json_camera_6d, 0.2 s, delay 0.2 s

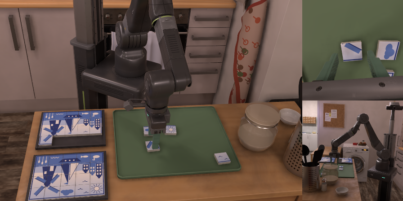R 7 127 1130, -6 79 61, -19 -60 77, 54. Base. Camera 825, 6 -80 -60
{"arm": {"position": [0.007, 0.127, 1.130], "rotation": [-0.980, 0.069, -0.186, -0.190, -0.604, 0.774], "gripper": 0.054}, "base": [0.000, 0.000, 0.000]}

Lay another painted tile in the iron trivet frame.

{"arm": {"position": [0.006, 0.143, 1.141], "rotation": [-0.979, 0.073, -0.192, -0.196, -0.600, 0.775], "gripper": 0.037}, "base": [0.000, 0.000, 0.000]}
